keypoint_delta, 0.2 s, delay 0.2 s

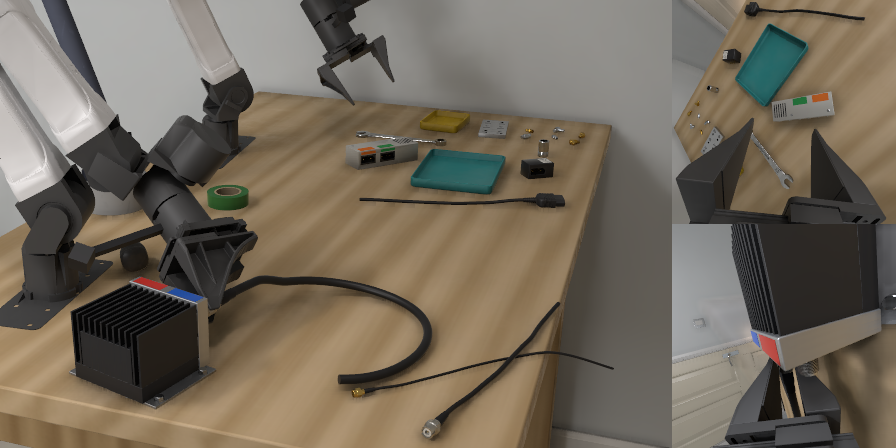R -129 459 938, 57 44 -69, -38 89 26, 19. L 64 389 1652, 52 79 -33, -86 48 -19, 75. Camera 510, 1 36 93, 100 -1 0

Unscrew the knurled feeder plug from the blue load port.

R508486496486535507482521509
